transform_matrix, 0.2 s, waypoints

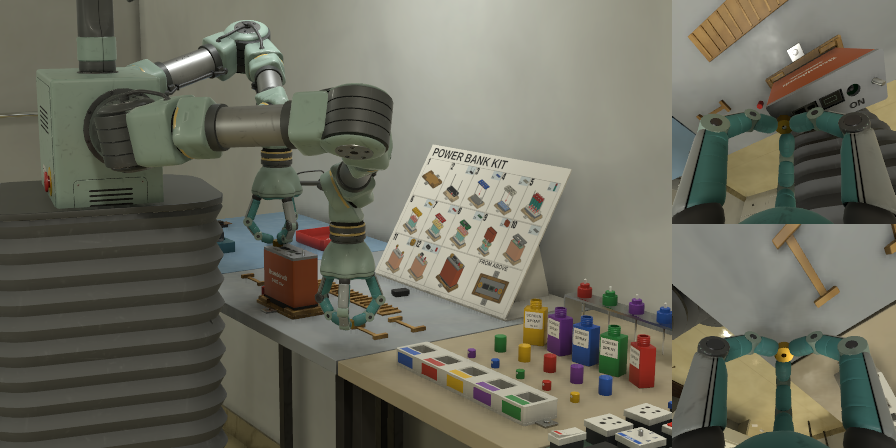R 390 -223 34, 0 0 -100, 53 -85 0, 14, tips 0 -16 132, 13 7 131, -13 7 132. L 360 88 117, 0 1 -100, 21 -98 -1, 15, tips 0 16 132, 12 -10 133, -15 -5 133. Base. Camera -220 -1910 577, 32 92 -20, 94 -33 -1
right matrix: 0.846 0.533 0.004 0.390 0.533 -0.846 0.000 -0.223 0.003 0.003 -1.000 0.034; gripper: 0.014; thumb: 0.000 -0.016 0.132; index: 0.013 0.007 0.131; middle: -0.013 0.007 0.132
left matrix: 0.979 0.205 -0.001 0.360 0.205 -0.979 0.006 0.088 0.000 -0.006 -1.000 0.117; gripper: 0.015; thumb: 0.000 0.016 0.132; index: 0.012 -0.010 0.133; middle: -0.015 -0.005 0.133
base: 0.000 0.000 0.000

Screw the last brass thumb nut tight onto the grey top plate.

right matrix: 0.592 0.806 0.002 0.389 0.806 -0.592 -0.002 -0.196 -0.001 0.003 -1.000 0.076; gripper: 0.000; thumb: 0.000 -0.010 0.128; index: 0.005 0.000 0.124; middle: -0.004 0.001 0.125
left matrix: 0.979 0.204 -0.002 0.360 0.204 -0.979 0.005 0.088 -0.001 -0.005 -1.000 0.116; gripper: 0.024; thumb: 0.000 0.021 0.132; index: 0.017 -0.012 0.133; middle: -0.020 -0.009 0.133
